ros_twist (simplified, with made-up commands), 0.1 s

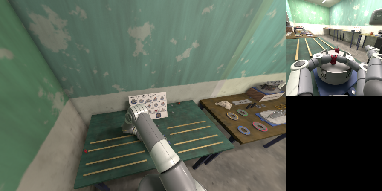R 436 57 79, -33 -94 -4, -94 33 0, 13, tips 0 -20 158, 30 100 173, 0 16 160, -30 102 173. Base. Camera 26 159 865, 78 2 -63, 3 -100 0

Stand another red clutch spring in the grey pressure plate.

twist: {linear: {x: 0.000, y: 0.003, z: 0.000}, angular: {x: 0.00, y: 0.00, z: 0.00}}
gripper: {position: 0.000}
thumb: {thumb_x: 0.000, thumb_y: 0.000, thumb_z: 0.000}
index: {index_x: 0.000, index_y: 0.000, index_z: 0.000}
middle: {middle_x: 0.000, middle_y: 0.000, middle_z: 0.000}
ring: {ring_x: 0.000, ring_y: 0.000, ring_z: 0.000}
cmd_vel: {linear: {x: 0.000, y: 0.000}, angular: {z: 0.00}}
